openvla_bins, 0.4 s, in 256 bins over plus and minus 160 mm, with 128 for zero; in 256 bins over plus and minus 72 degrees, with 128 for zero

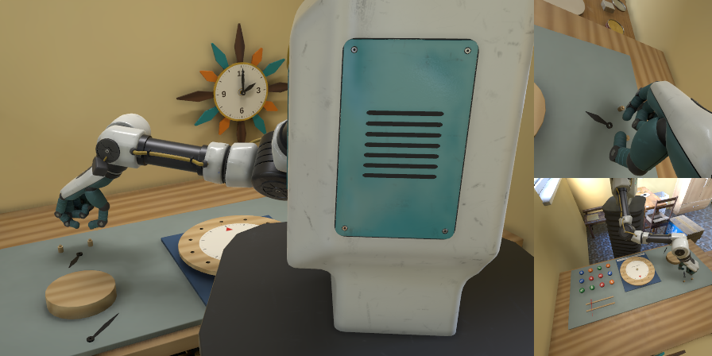R -365 103 1143, 1 93 37, -99 -3 11, 8, tips 18 30 107, 18 64 108, 6 43 74, -10 40 66, -21 39 59. Base. Camera 590, 0 -93 -37

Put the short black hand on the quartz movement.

111 147 141 127 103 118 22 128 128 128 128 128 128 128 128 128 128 128 128 128 128 128 128 128 128
